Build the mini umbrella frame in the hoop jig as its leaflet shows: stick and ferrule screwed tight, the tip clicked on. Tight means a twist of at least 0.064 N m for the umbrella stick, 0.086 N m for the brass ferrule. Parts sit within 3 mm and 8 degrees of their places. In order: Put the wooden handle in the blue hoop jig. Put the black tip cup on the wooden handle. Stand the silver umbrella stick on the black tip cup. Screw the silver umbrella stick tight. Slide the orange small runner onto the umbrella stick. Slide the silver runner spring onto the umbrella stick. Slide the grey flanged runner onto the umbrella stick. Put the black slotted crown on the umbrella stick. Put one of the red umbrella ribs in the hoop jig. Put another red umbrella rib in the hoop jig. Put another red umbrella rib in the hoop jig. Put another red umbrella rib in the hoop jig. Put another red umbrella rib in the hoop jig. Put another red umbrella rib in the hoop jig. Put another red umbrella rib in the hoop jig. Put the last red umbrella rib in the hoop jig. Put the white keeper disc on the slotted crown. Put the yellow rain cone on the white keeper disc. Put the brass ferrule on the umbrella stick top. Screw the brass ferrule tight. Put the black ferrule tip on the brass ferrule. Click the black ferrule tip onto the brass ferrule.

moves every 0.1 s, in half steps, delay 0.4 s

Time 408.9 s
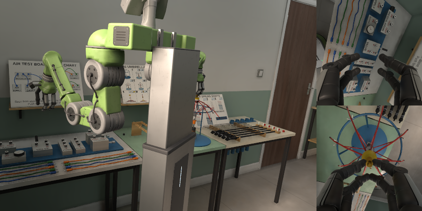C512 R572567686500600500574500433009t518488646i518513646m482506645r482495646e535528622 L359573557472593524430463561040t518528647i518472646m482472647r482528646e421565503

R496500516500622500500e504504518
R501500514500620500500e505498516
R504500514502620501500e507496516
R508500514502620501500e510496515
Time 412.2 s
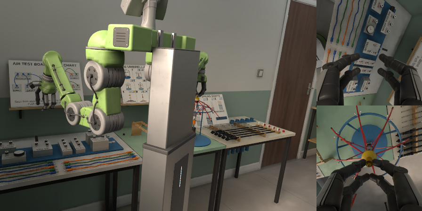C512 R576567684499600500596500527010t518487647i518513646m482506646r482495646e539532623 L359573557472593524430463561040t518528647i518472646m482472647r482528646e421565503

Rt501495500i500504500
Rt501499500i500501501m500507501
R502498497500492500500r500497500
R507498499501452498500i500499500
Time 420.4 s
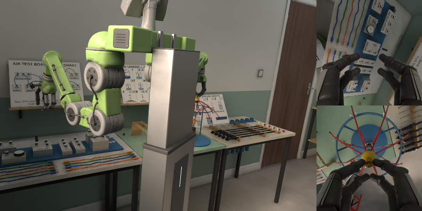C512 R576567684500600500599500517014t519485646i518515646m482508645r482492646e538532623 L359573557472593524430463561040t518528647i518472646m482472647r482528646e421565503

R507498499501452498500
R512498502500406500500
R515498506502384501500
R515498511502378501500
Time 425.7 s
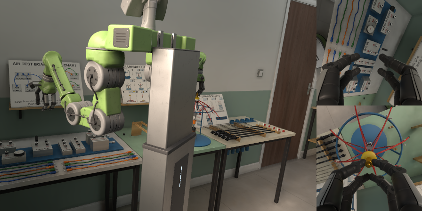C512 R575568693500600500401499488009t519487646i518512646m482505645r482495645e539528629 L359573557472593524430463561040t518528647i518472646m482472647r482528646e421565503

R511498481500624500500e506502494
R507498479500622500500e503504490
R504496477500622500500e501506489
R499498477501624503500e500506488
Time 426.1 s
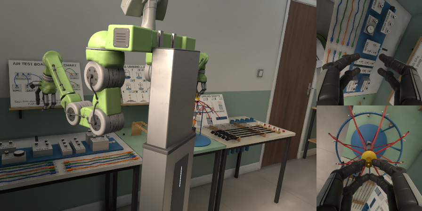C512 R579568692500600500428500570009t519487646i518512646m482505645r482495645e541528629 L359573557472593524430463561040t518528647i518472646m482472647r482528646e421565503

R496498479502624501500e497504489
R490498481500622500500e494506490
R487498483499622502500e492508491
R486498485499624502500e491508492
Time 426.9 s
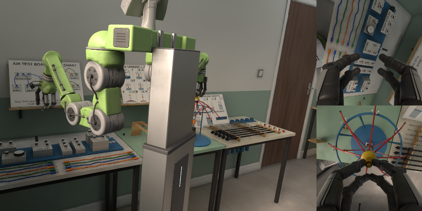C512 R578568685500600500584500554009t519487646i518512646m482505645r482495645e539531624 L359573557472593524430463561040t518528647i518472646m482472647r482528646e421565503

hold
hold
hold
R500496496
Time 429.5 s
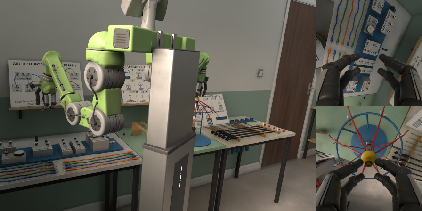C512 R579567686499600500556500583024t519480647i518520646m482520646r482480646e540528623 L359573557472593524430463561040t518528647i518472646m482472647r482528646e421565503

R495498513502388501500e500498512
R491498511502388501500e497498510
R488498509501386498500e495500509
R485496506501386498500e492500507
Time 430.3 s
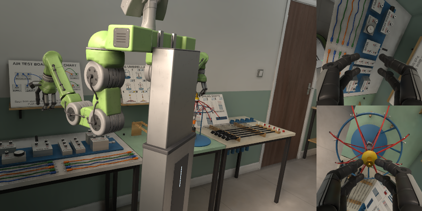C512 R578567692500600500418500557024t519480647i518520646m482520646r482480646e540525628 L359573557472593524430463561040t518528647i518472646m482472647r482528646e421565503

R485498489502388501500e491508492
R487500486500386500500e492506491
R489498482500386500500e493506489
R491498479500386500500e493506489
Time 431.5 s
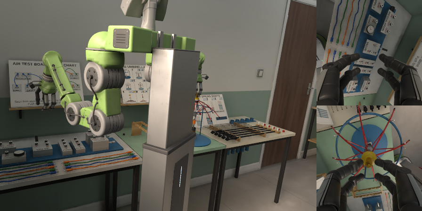C512 R571567687500600501540501409024t519480647i518520646m482520646r482480646e535529623 L359573557472593524430463561040t518528647i518472646m482472647r482528646e421565503

Rt500505500i500495500m500496500r500505500
Rt500501500i500495500m500496500r500505500
Rt500499500i500500499m500496500r500505500
Ri500500499m500495500r500505500
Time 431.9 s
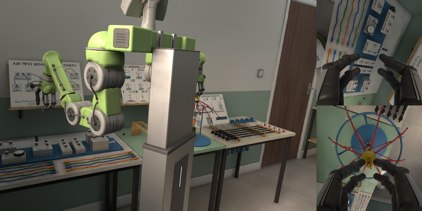C512 R572567685500600500573500432015t519485647i518516646m482516646r482484646e535529622 L359573557472593524430463561040t518528647i518472646m482472647r482528646e421565503

Rr500505500
Rm500495500r500505500
Rm500495500r500504500
Rm500495500
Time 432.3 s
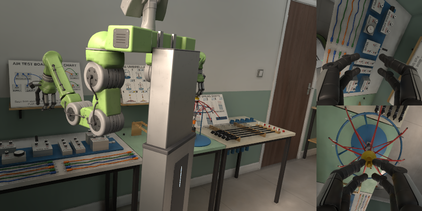C512 R572567685500600500573500432013t519485647i518514647m482512646r482490647e535529622 L359573557472593524430463561040t518528647i518472646m482472647r482528646e421565503

Rt500508497i500491497m500492496r500509496
Rt500514494i500482492m500484490r500518490
Rt500518491i500476488m500477486r500524485
Rt500517492m500478487
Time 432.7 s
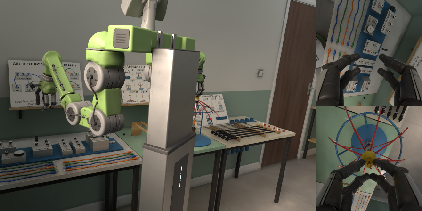C512 R572567685500600500573500432014t519485647i518515646m482507647r482494647e535529622 L359573557472593524430463561040t518528647i518472646m482472647r482528646e421565503

R499498497500508500500i500477489
R496498502500550500500
R492498509500594500500t500511496i500484494m500485493r500516492
R492498514500618500500t500509497i500486495m500487494r500513494
R496498516500622500500t500511495i500484493m500485492r500516492e500502516
R500498516502622501500t500513494i500481491m500482491r500518490e504490514
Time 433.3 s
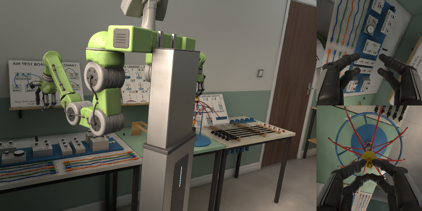C512 R572568685500600500572500430009t519488646i518513646m482506645r482496646e535529622 L359573557472593524430463561040t518528647i518472646m482472647r482528646e421565503

R506498515502622501500t500515493i500479490m500480489r500521488e506492515
R509498512500624500500t500516492i500476488m500478487r500523486e507496516
R512498511500624500500i500477489m500478488r500523487e510494515
R516498509500624500500e509492512
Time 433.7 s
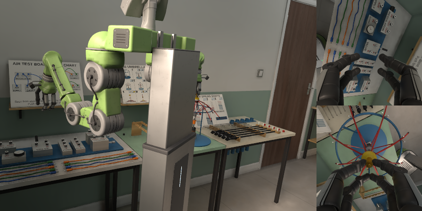C512 R571567688500600500503500400010t518488646i518513646m482506646r482495646e536531625 L359573557472593524430463561040t518528647i518472646m482472647r482528646e421565503

R519498504500624500500e511494509
R519498499501622498500e512498507
R518498496501622498500e510500503
R518498492502624501500e512500500
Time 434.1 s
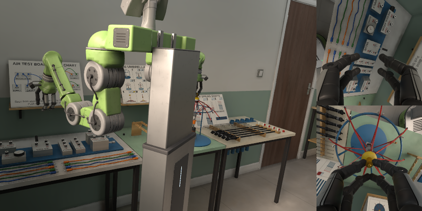C512 R572568692500600500424500435009t518488646i518513646m482506645r482496646e537529628 L359573557472593524430463561040t518528647i518472646m482472647r482528646e421565503

R519498488502624501500e511502497
R516498484500622500500e507504495
R511498481500622500500e504504493
R507498479500624500500e503504490
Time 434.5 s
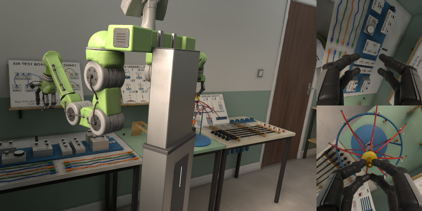C512 R576568693500600500400500508009t518488646i518513646m482506645r482496646e539528629 L359573557472593524430463561040t518528647i518472646m482472647r482528646e421565503

R504498477500624500500e501506489
R501498478500622500500e500504488
R497498477499622502500e497504489
R491498479499624502500e494506490
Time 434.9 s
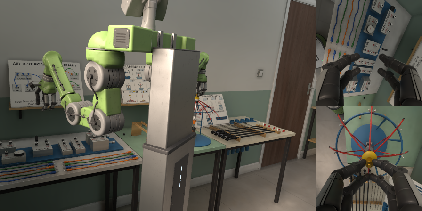C512 R579568691500600500444500583009t518488646i518513646m482506645r482496646e541529628 L359573557472593524430463561040t518528647i518472646m482472647r482528646e421565503

R489498482500622500500e490506490
R485498487500622500500
R484498488500614500500
R490498494500574500500
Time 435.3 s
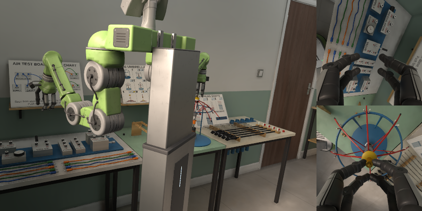C512 R579568687500600500540500592009t518488646i518513646m482506645r482496646e540530625 L359573557472593524430463561040t518528647i518472646m482472647r482528646e421565503

hold
R500498496501504503500
Rt500510496i499483493m500485493r500516492
R500498496500500500500t500506498i499489496m500491496r500510496
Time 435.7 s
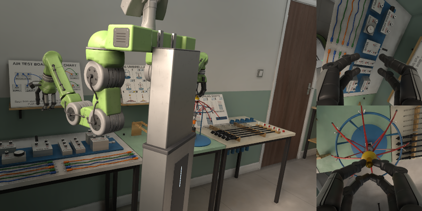C512 R576568684500600500596500528009t518488646i518513646m482506645r482496646e538533623 L359573557472593524430463561040t518528647i518472646m482472647r482528646e421565503

Ri499489496
Ri499489496r500510495
Rt500506498i499492497m500493497r500508496
Rt500502499i500497499m500497499r500503499
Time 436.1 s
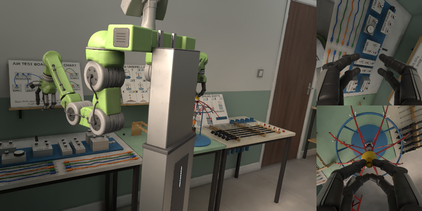C512 R576568684499600501599500516009t518488646i518513646m482506646r482496646e538533623 L359573557472593524430463561040t518528647i518472646m482472647r482528646e421565503

R502498497t500499500i500501500m500501500r500499500
Rt500499500i500501500m500501500r500499500
Rt500498500i500502500m500502500r500498500
Rt500498500i500502500m500502500r500498500
Rt500494500i500506500m500507500r500493500
Ri500507500m500510500r500488500
Rt500497500i500504500m500509500r500489500
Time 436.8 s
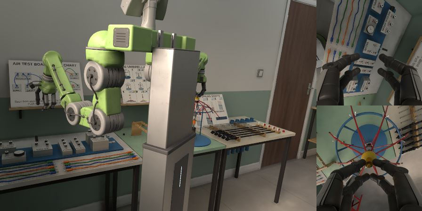C512 R576568684500600500599500516014t518485647i518515646m482508646r482493647e538533623 L359573557472593524430463561040t518528647i518472646m482472647r482528646e421565503

Ri500501500m500506500
R502498497500492500500i500499500
R507498499500450500500
R514498503500406500500r500499500
R517498507502382501500
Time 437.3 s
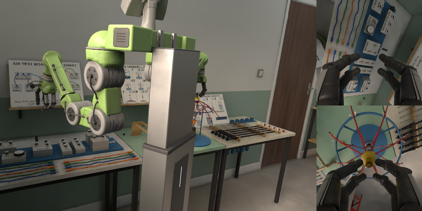C512 R576568684500600500599500516025t518480647i518521646m482517646r482484647e538533623 L359573557472593524430463561040t518528647i518472646m482472647r482528646e421565503

R514498508502378501500
R510498510501378498500e506484510
R506498515501378498500e506492515
R502498517501378498500e505494516
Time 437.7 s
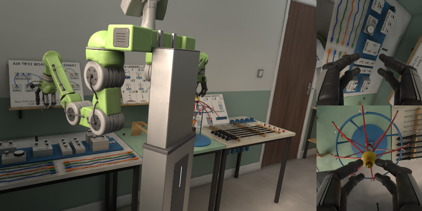C512 R577568685500600500587500548025t518480647i518520646m482519646r482480647e539531623 L359573557472593524430463561040t518528647i518472646m482472647r482528646e421565503

R498496515502378501500e503494515
R495498513502378501500e499496513
R491498511501378498500e496498511
R488498509501378498500e492498509
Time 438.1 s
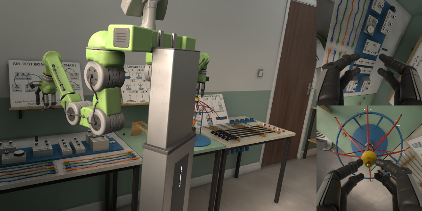C512 R580568688500600500517500599024t518480647i518520646m482519646r482480647e540527625 L359573557472593524430463561040t518528647i518472646m482472647r482528646e421565503

R484496507501378498500e493500508
R482498504500378500500e491502504
R482498499500378500500e490504501
R482498495500378500500e490506497
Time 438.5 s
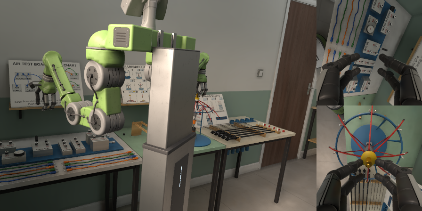C512 R579568691499600500443499582024t518480647i518520646m482519646r482480647e540526628 L359573557472593524430463561040t518528647i518472646m482472647r482528646e421565503

R483498490500378500500e490508494
R485498487500378500500e491508492
R487498483500378500500e492508491
R490498481500378500500e493506489
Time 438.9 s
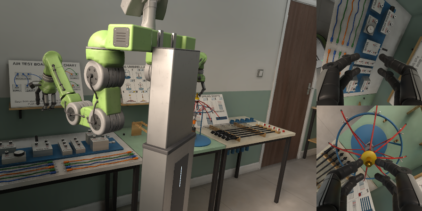C512 R575568693500600500400500496024t518480647i518520646m482519646r482480647e538526628 L359573557472593524430463561040t518528647i518472646m482472647r482528646e421565503

R493498480500378500500e494504487
R498498478500378500500e496504486
R501498478500376500500e500506488
R506498478500376500500e503506490
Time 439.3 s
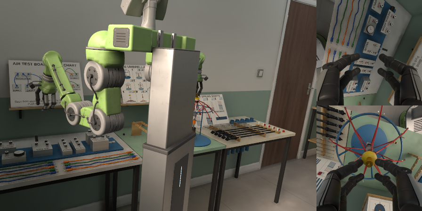C512 R572568691500600500440500420024t518480647i518520646m482519646r482480647e536528626 L359573557472593524430463561040t518528647i518472646m482472647r482528646e421565503

R508500482500386500500t500504500i500498501m500498501r500503500e505500491
R509500489500428500500t500506500i500496501m500496501r500505500e505498496
R504498493500472500500t500506500i500495500m500495500r500505500
Rt500506500i500494500m500494500r500505500
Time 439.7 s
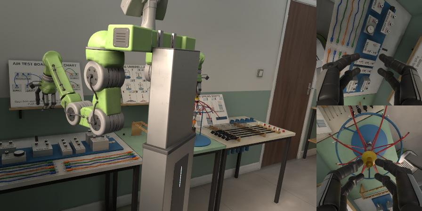C512 R571568687500600501525500403024t518480647i518520646m482519646r482480647e535529623 L359573557472593524430463561040t518528647i518472646m482472647r482528646e421565503

Rt500506500i500494500m500494500r500505500
Rt500501500i500497500m500494500r500505500
Ri500499499m500494500r500505500
R502500497t500500499m500494500r500505500
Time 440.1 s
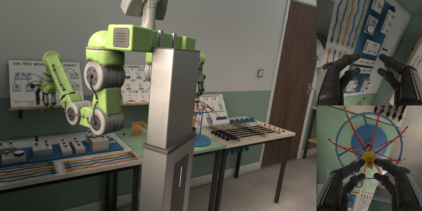C512 R572568685500600501572500430016t518485647i518517647m482517647r482484647e535529622 L359573557472593524430463561040t518528647i518472646m482472647r482528646e421565503

Rm500494500r500505500
Rr500506499
Rt500508497i500490496m500491495r500508496
Rt500515494i500480492m500483490r500517491
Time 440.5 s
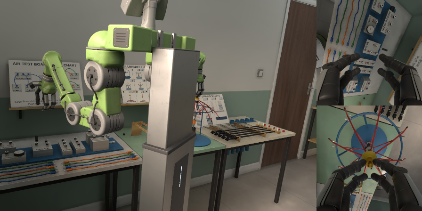C512 R572568685500600500572500430013t518487648i518515648m482510647r482489647e535529621 L359573557472593524430463561040t518528647i518472646m482472647r482528646e421565503

Rt500519491i500474487m500476485r500523486
Ri500475488m500478486r500522487
R499496497500508500500i500475488m500478487
R495496502500546500500
R493496508500586500500
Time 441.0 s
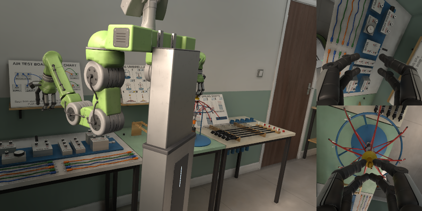C512 R572568685500600500572500430010t518489647i518514646m482505646r482494646e535529622 L359573557472593524430463561040t518528647i518472646m482472647r482528646e421565503

R493498512500606500500
R497498514500610500500e504506518
R499496513500612500500e503496515
R504498514500612500500e504492514
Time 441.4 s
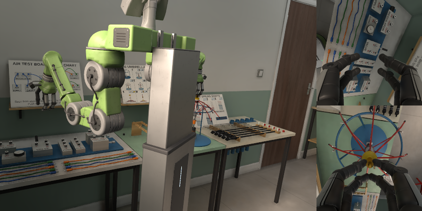C512 R571568686500600500555500416009t518489646i518514646m482504646r482494646e535530622 L359573557472593524430463561040t518528647i518472646m482472647r482528646e421565503

R506496513502612501500e506492513
R510496510502612501500e507496511
R512498507500612500500e507496511
R513496505500612500500e509494512
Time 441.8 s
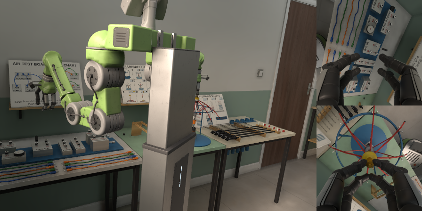C512 R571568689500600500488500401009t518489646i518514646m482504646r482494646e536531626 L359573557472593524430463561040t518528647i518472646m482472647r482528646e421565503

R517496503500612500500e509494508
R519498499500612500500e510496506
R518498496500612500500e510496503
R516496493500606500500e508502502
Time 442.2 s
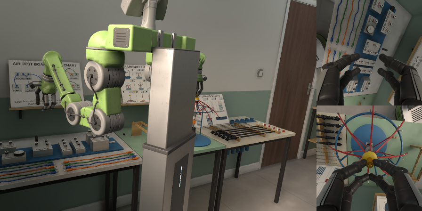C512 R573568692499600500414499450009t518489646i518514646m482504646r482494646e537530628 L359573557472593524430463561040t518528647i518472646m482472647r482528646e421565503

R509496492500568500500
hold
hold
hold
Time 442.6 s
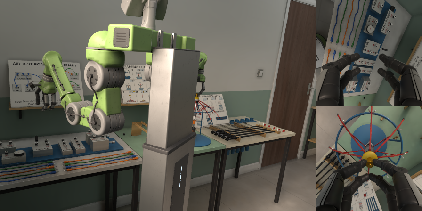C512 R577568693499600500404499528009t518489646i518514646m482504646r482494646e540528629 L359573557472593524430463561040t518528647i518472646m482472647r482528646e421565503

hold
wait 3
Rt500509497i500487495m500488495r500511495
Rt500499500i500499500m500499500r500501500
R500496496i500501500m500501500r500499500
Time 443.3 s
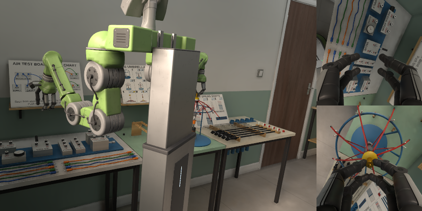C512 R577568693500600500411500546011t518488647i518514647m482505646r482493646e540529629 L359573557472593524430463561040t518528647i518472646m482472647r482528646e421565503

Rt500499500i500502500m500501500r500499500
Rt500499499i500502499m500502499r500498499
Rt500498499i500502499m500502499r500498499
Rt500492500i500507500m500512500r500490500
Rt500494500r500489501
Ri500504500m500510501
Ri500499500
R498498496501486498500
R494498499501462498500
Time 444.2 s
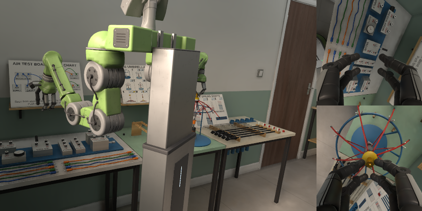C512 R577568692499600500411500546022t518482647i518520646m482512646r482487646e540529629 L359573557472593524430463561040t518528647i518472646m482472647r482528646e421565503

R491498500500444500500m500501500
R491496500500436500500
R493496496500450500500
R496498495500474500500
